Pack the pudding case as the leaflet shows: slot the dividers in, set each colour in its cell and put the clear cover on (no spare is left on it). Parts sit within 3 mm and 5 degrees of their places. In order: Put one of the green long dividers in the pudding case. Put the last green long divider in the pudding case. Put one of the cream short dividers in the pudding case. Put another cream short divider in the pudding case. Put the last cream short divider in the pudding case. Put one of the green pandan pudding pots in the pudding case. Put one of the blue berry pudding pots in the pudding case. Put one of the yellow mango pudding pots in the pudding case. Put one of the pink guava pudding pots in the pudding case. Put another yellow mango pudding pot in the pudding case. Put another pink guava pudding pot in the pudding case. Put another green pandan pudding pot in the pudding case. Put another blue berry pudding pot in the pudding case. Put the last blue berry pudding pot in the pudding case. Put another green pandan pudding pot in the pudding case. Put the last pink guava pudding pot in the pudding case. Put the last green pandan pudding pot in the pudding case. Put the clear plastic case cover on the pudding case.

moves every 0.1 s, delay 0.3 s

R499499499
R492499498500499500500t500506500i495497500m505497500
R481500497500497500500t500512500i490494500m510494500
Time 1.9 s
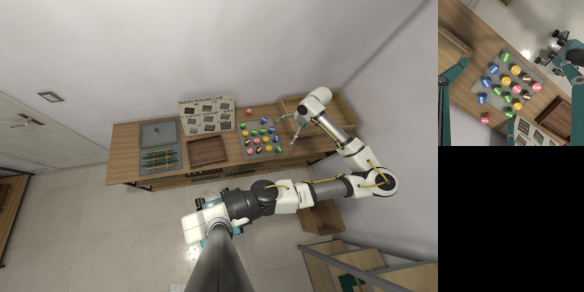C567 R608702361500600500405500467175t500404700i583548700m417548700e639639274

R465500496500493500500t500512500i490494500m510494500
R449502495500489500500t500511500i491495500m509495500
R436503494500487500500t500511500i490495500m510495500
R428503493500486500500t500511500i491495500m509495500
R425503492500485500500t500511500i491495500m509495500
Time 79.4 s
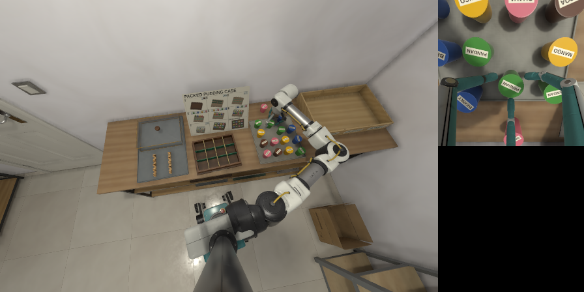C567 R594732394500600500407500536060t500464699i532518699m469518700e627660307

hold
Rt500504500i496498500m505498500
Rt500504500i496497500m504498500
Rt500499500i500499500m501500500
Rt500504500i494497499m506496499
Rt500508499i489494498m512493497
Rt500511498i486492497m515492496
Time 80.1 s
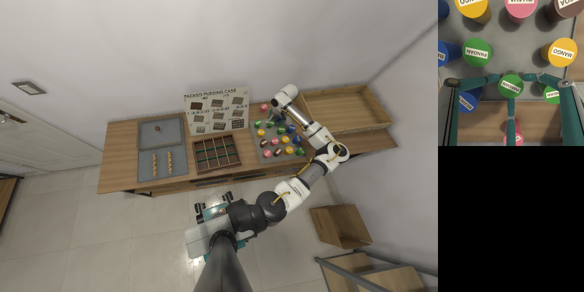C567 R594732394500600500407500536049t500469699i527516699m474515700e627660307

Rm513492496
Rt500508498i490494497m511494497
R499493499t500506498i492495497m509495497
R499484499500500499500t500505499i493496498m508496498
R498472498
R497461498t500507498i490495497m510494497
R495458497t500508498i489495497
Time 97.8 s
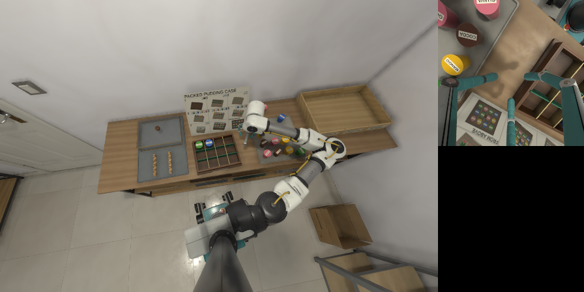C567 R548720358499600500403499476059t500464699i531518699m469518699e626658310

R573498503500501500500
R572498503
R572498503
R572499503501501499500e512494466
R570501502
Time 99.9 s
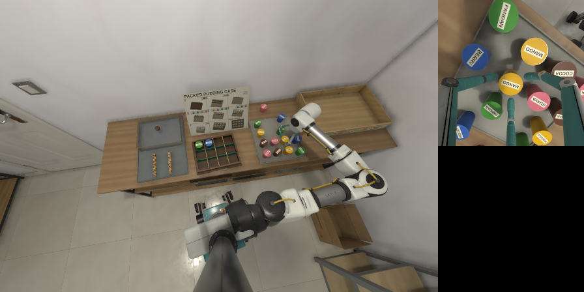C567 R614730362500600500403500477059t500464699i531518699m469518699e642651274

hold
Rt500502500i498499500m502499500
Rt500505500i496497500m504498500
Rm504498500
Rt500505500i496498500m504498500
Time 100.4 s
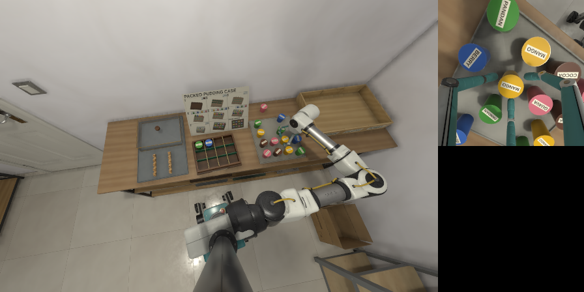C567 R614732362500600500403500478059t500464699i531518699m469518699e642651274

Ri496498499m504498499
Rt500507499i491495498m509495498
Rt500511497i486492496m514492496
hold
R499497499t500509498i488493497m511493497
R499489499t500507498i490493497
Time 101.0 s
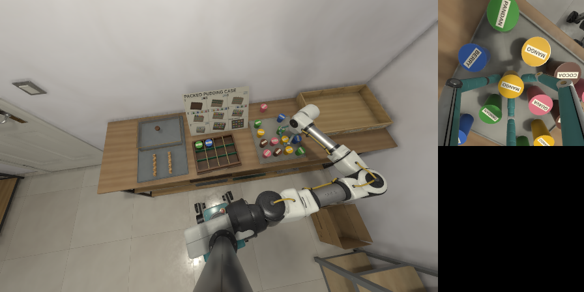C567 R614732362500600500403500478046t500470699i526515699m474515699e642651274

R499478499i490494498m510493498
R498465499t500506499i491494498m509494498
R496457498t500507499i490494498
R493460498i490494497m510494497
R491469498i491495498m509494498
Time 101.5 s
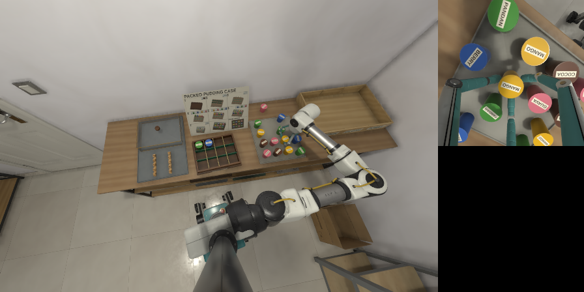C567 R614730362500600500403500478043t500472699i524514699m476514699e642650274

R492481498
Rt500506499i492496498m508495498
Rt500505499i493496498
Ri494496498m507496498
Rt500505499
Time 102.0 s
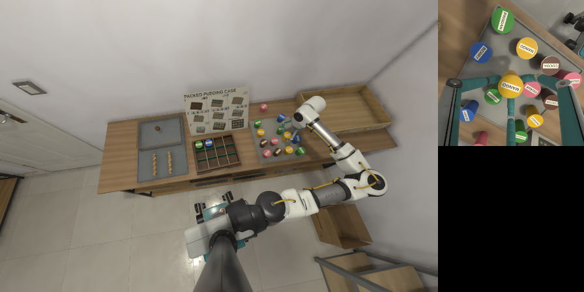C567 R612717362500600500403500477044t500472699i524514699m475514699e642650275

hold
R494496499500501500500
R485491498
R468489498500501500500
R451491497500502500500
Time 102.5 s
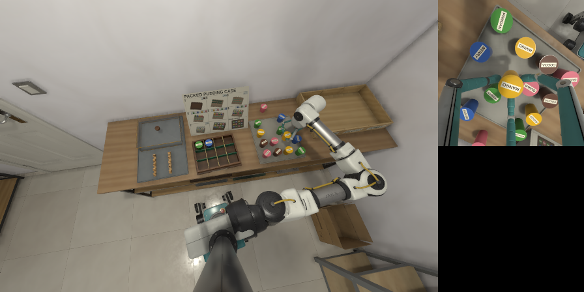C567 R611716362500600500403500478044t500471699i525514699m475514699e642650275

R436494497500502500500
R429497497500503500500
R425498496500503500500
R424498496500503500500i493495498m507495498
R424498496500503501500
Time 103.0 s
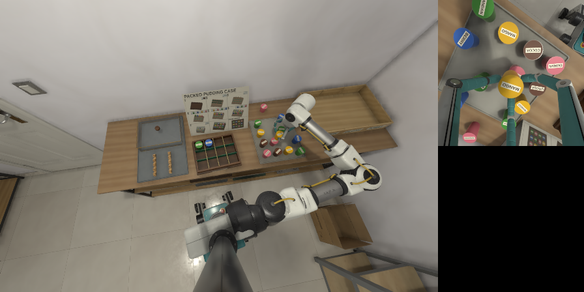C567 R595714362500600500402500480044t500471699i525514699m475514699e640651280

R424499496500503501500e477507546
R424499496500503501500e473507547
R424498496500503500500
R425498496500503500500
R425498495500503500500
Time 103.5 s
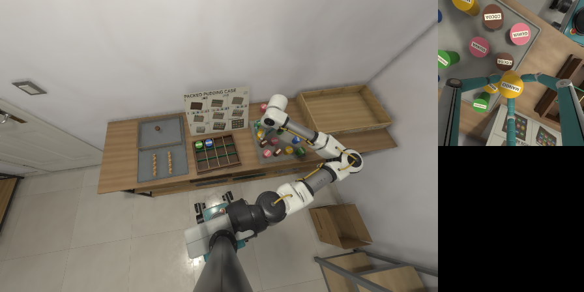C567 R565714360500600500401500484044t500471699i525514699m475514699e633655297

R425498495500503501500
R424498495500504501500
R424499496e449504544
R424499496500503501500
R428504496500503501500
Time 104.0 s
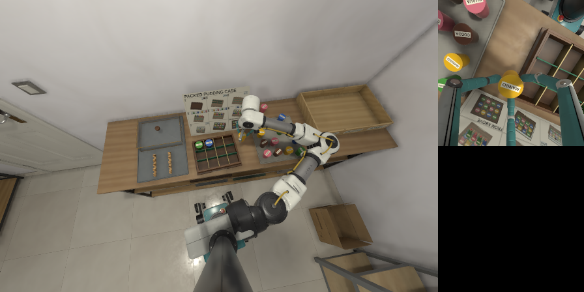C567 R536713359500600500401500488044t500471699i525514699m475514699e618658318

R434514496501503501500
R449525497
R469534498
R486535498500501500500
R496531498
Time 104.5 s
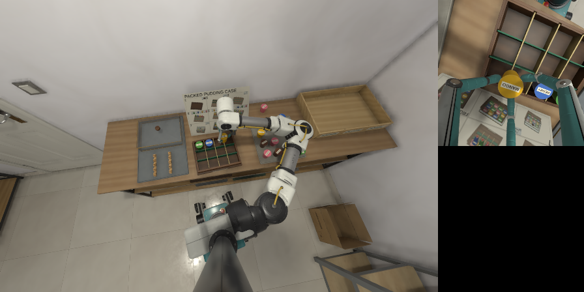C567 R508716358500600500400500493044t500471699i525514699m475514699e596660335

R499522498
R499513499
hold
hold
hold
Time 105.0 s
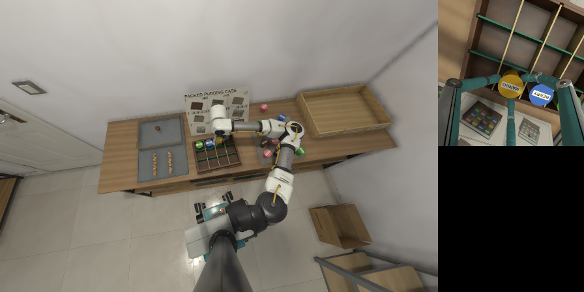C567 R502729358500600500400500494044t500471699i525514699m475514699e591667337

hold
Rt500506499m508495498
hold
hold
R500499499m507495498
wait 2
Rt500503499i496498499m504497499
Rt500501500i500500501m500500501
R499498498t500499500i501500500m499501500
R499495498t500498500i501501500m499501500
R500486499t500498500i502501499m498501499
R503476501t500497500i502501500m498501500
R518473509t500495500i505503500m495502500e516484494
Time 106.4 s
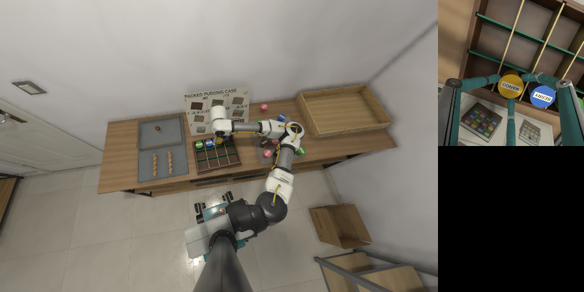C567 R502730358500600500400500494046t500470699i526514700m475515700e591668337

R535476518m496502500
R551484527m497502500
R560491532
R564496534
R566498535
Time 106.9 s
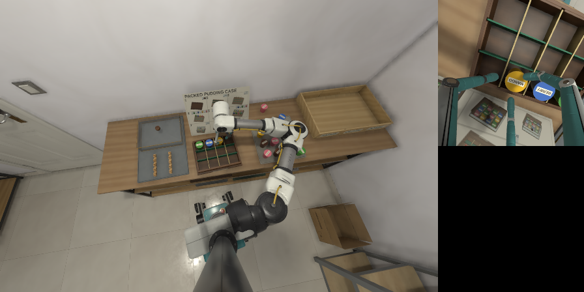C567 R507723360500600500400500494057t500464699i531517699m470517699e595663336

R566499535
R566499535
R565498536501504499500e524493480
R564498537501509499500
R561498539501519499500
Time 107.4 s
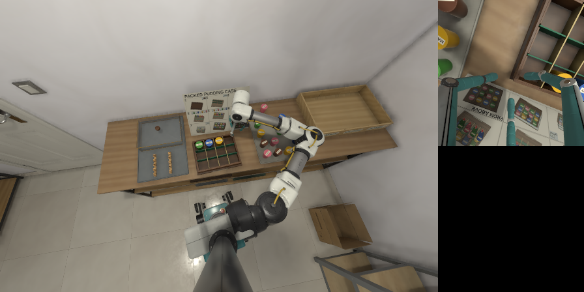C567 R532721374499600499400499494059t500464699i531518699m469518699e609662326

R556499540501529499500
R546499538501537499500
R537498534500543499500
R527498530500545500500
R522498528501546500500
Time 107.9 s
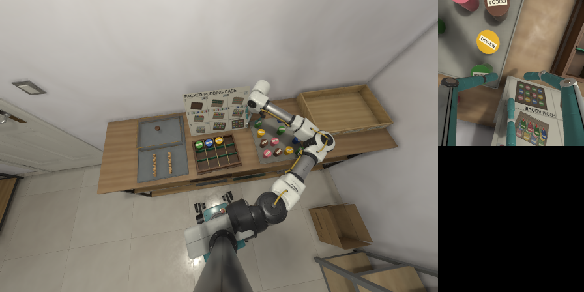C567 R557720390500600500401500511059t500464699i531518699m469518699e616659320

R518498526501546500500
R517498526501547499500e488499510
R517499525500547499500
R517499526500547499500
R517498526501547500500
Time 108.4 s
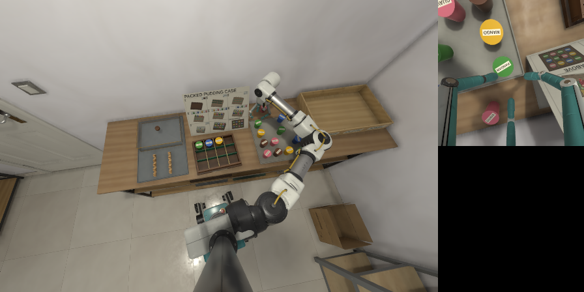C567 R569720403499600500425500566059t500464699i531518699m469518699e613660323

R517498525501546500500
R517498525501546500500
R517498525501546499500
R517498525500547499500e475496516
R517499525500547499500
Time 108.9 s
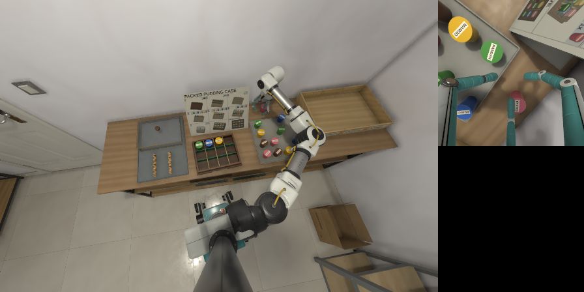C567 R575721413500600499474500597059t500464699i531518699m469518699e607660327

R517502525501546499500
R516507524501544499500
R512513517501534499500
R508516511501523500500
R504513504501512500500
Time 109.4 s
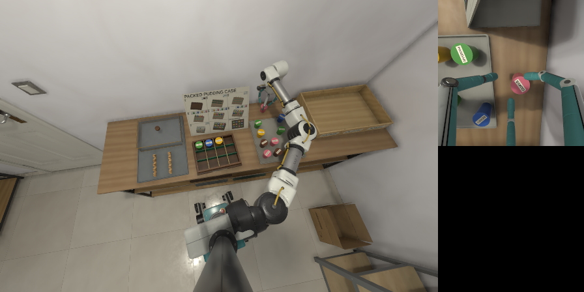C567 R583721425500600499544501590059t500464699i531518699m469518699e597659334

hold
hold
hold
hold
hold
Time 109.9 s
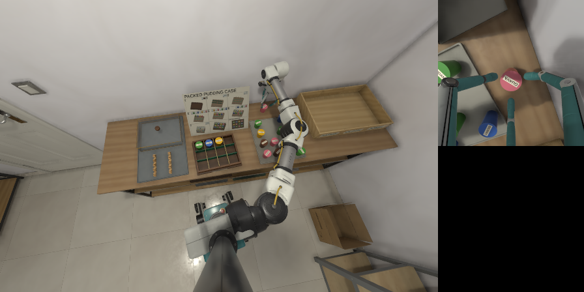C567 R587726430500600500571500571059t500464699i531518699m469518699e591660337

hold
R499498497
R499497497
hold
hold
R499498497
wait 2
R499507498
R499514498
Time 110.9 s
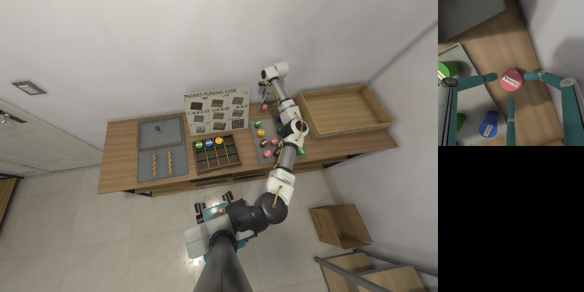C567 R587726430500600500571500571059t500464699i531518699m469518699e591660337

R499520498
R500519497500501499500
R500513497
hold
R499501498500500500500
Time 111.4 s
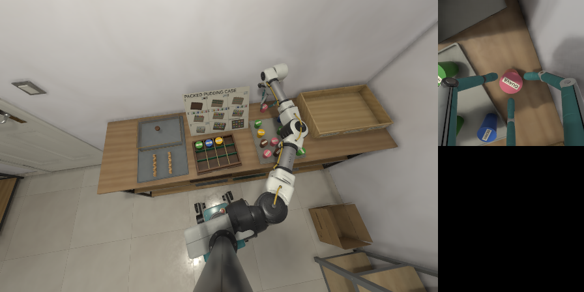C567 R587730430500600500571500571059t500464699i531518699m469518699e591662337

hold
hold
hold
Rt500504500i496498500m504498500
hold
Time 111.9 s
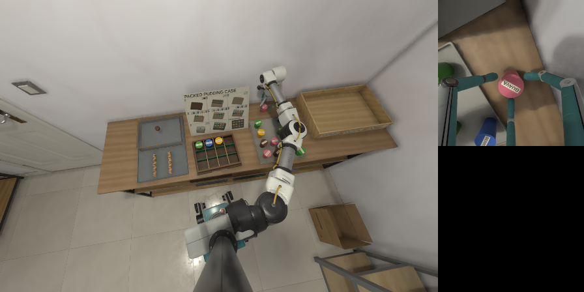C567 R587734430500600500571500570059t500464699i531518699m469518699e591664337

Rt500504500i496498500m504498500
Rt500504500i496498500m504498500
Rt500502500m503498500
Rt500507499i491495498m509495498
Rt500511497i486492496m513492496
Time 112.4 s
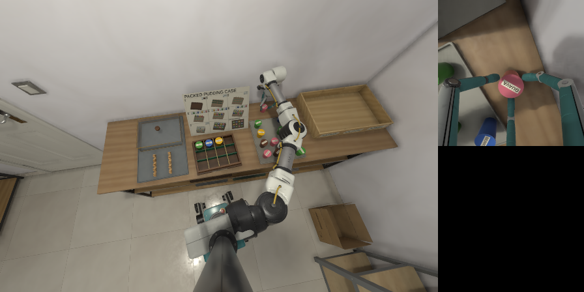C567 R587734430500600500571500570050t500468699i527515699m473516699e591664337

Rm513492496
R499493497t500509498i488493497m512493497
R499483497
R499469497
R498456496t500508498
R497453494e498480502
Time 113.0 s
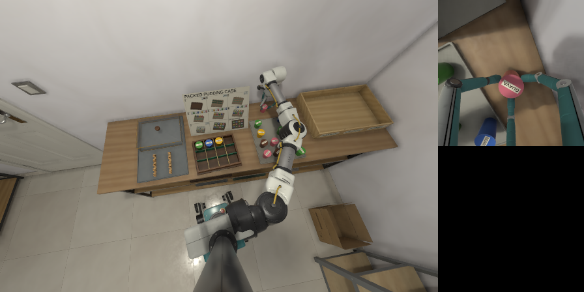C567 R587734430500600500571500570043t500472698i524514699m476514699e591664337

R495460491i489493497m511494497e503483498
R495472491
hold
Rt500507499
hold
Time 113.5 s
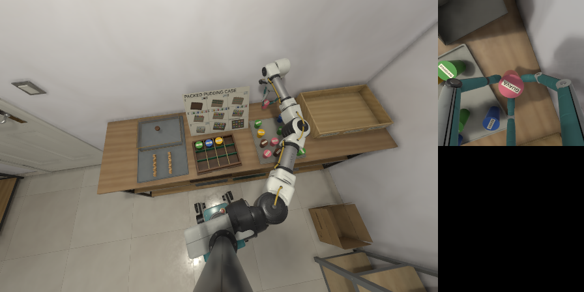C567 R587720429500600500571500570043t500472699i524514699m476514699e592658336

R499497497
hold
hold
R494494489i490495497m510494497
R487490479
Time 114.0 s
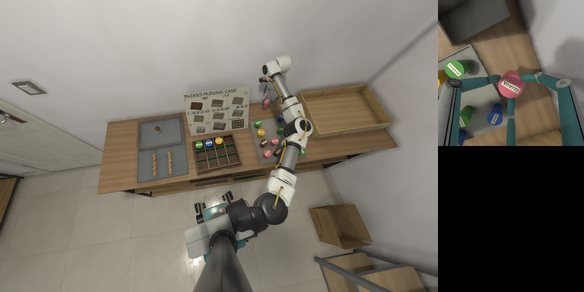C567 R586716428500600500571500570044t500471699i525514699m476514699e594656336

R477490464m509494498
R468492451m509495498
R462496442
R458497437500499501500t500507499i491494498
R456498436499494501500e530502475
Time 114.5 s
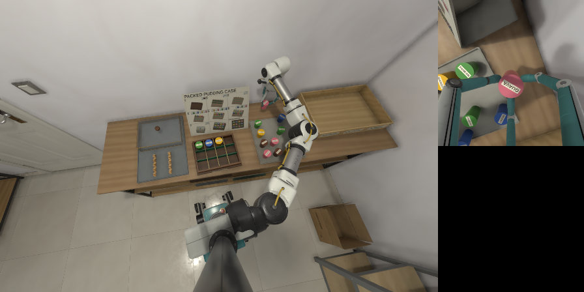C567 R583714423500600500571500570044t500472699i524514699m476514699e599657333

R455498437499487501500
R454498442499477501500
R455498448499467500500t500505499i492495498m508496498
R459499457499460500500i493496498m507496498
R464499466499456500500
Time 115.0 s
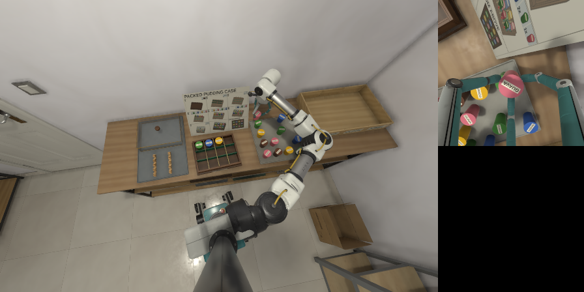C567 R565713398500600501565499576044t500472699i525514699m476514699e613659322

R469499474499455501500t500504499
R471499478499454501500
R472498480499454500500e496499504
R473498481499453500500t500506498i492495498m508496498
R473498481500453500500i491495498
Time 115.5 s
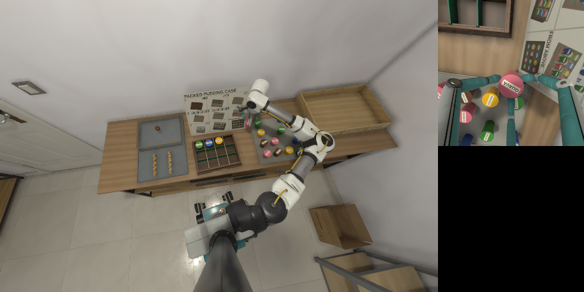C567 R550714383500600501515499599044t500471699i525514699m476514699e615660320

R474499481500454500500t500507499m509495498
R473499481500454500500t500508498i489493497m511494497
R473498481499454500500t500509498i488493497m512493497
R473498481499453500500t500508498
R473498481500453500500m511493497
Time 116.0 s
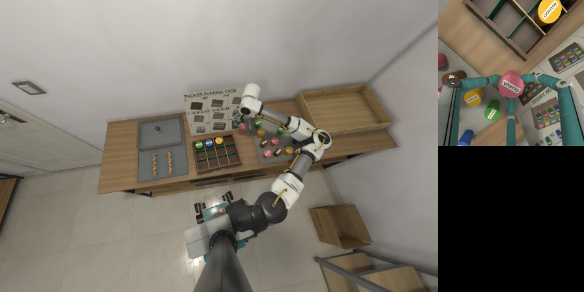C567 R540714375500600500452500588044t500472699i525514699m476514699e613660323

R473499481500453500500i489493497e490500508
R473498481500454500500
R474498482500454500500t500507498i489494497m510494497
R474500482500454500500
R475509482500457500500t500507499
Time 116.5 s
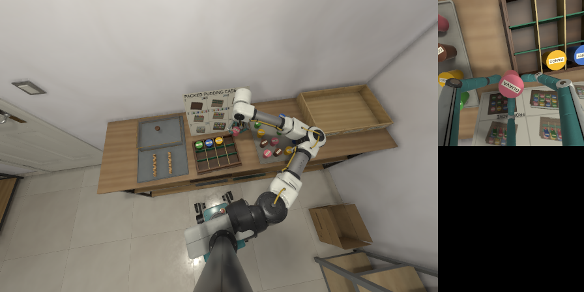C567 R529714368500600500409500541043t500472699i525514699m476514699e608661326

R477520484500461500500t500508499i488493497m511494497
R484530488500473500500m512493497
R491535493m512494497
R497533496500494501500i489494497m511494497
R499528498t500507498i490494497m510495497
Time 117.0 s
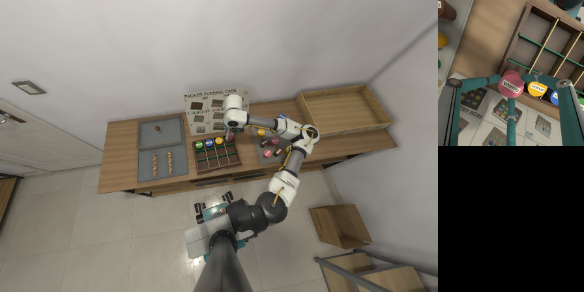C567 R520717362500600500402500482043t500472699i525514699m476514699e603662330

R500517498t500506499i491495498m509495498
hold
R499502499
hold
Rm508495498
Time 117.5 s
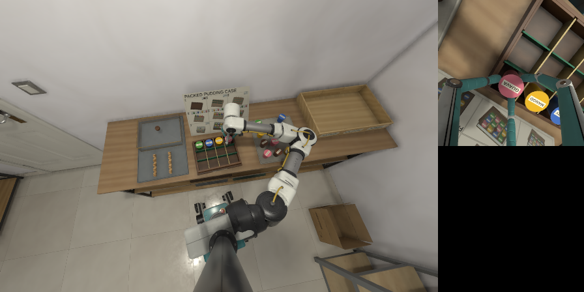C567 R518729361500600500404499474044t500471699i525514699m476514699e604668329

hold
R500499499500500499500t500503499i496497499m504498499
Rt500499500i500500501m501500500
R500498499i501500500m499500500
R500497499t500498500i501501500m499501500
R500491498t500498500i502501499m498501500
R500481499t500497500m498501500
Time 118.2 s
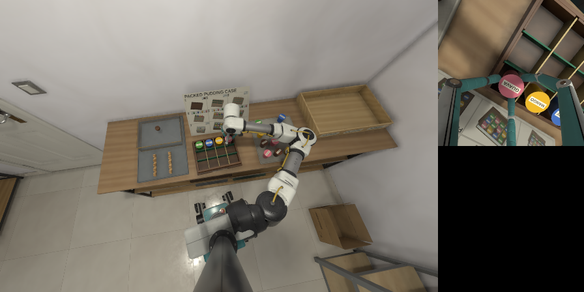C567 R518729361500600500403500474046t500470699i526515700m475515699e603668330

R509474501500501500500t500495500i504502500m495502500
R527474505500503500500i504502500e520485487
R546479510500504500500e534484476
R561487513500506500500i501501500
R568494514500506500500
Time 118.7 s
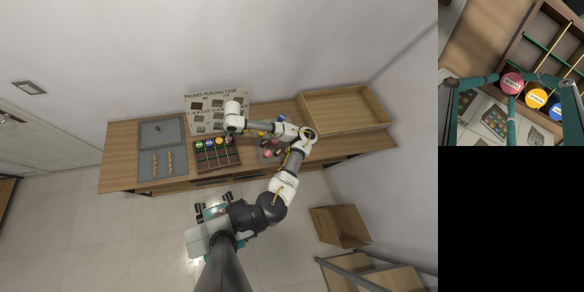C567 R520724361500600500403500474055t500465699i529517699m471517699e604667330

R570497515500507500500
R571498515500507500500
R571498516500507500500
R570500515500506499500
R567502515501506499500
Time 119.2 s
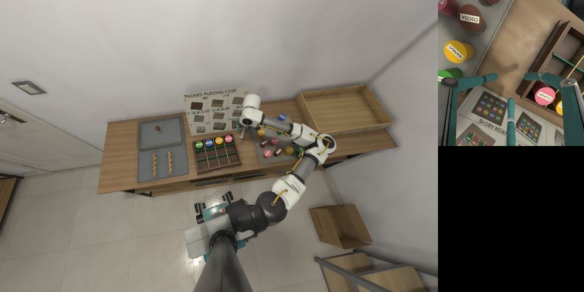C567 R544720367500600500402500482059t500464699i531518699m469518699e618661318

R557506512501505499500
R541511508
R524511504500502499500
R511508501
hold
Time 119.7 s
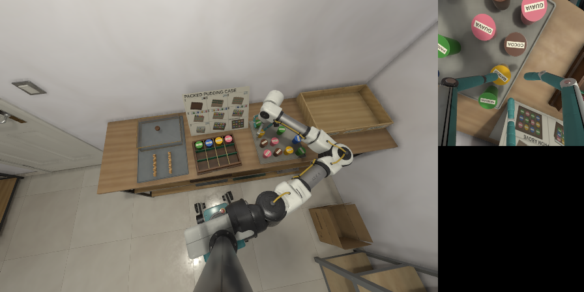C567 R570722374500600500400500490059t500464699i531518699m469518699e629659305

hold
R499499499501500500500
hold
hold
R499506499
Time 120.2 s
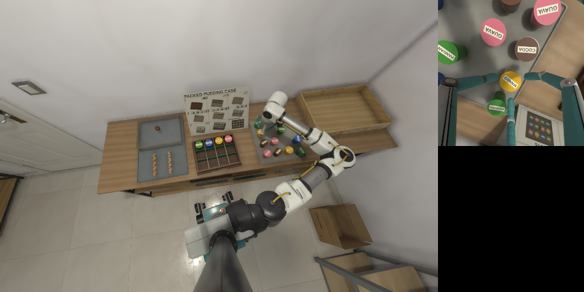C567 R575724375500600500400500492059t500464699i531518699m469518699e630659302

R499514500
R500520500
R499520500
R499513499
R499506499
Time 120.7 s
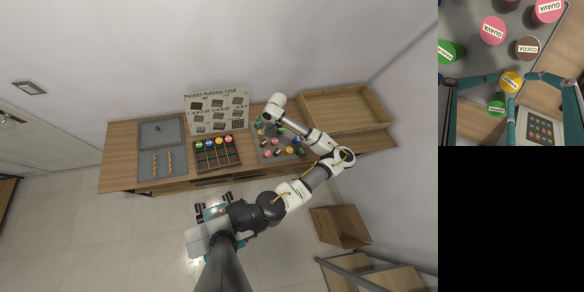C567 R575727375500600500400500492059t500464699i531518699m469518699e631659302

hold
hold
hold
hold
hold
hold
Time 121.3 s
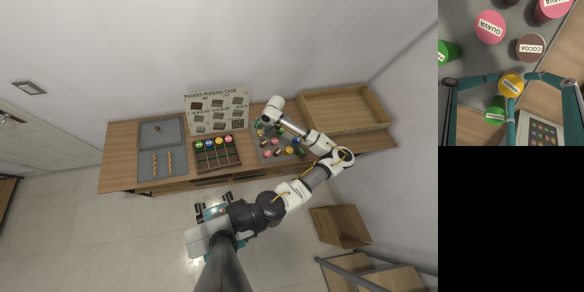C567 R575732375500600500400500492059t500464699i531518699m469518699e630660302

hold
R500499500
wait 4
R499498498t500504500i496498500m504498500
hold
Rt500504500m504498500
Rt500504500i496498500m503498500
Rt500502500i497498500m503498500
Rt500506499i492495498m508495498
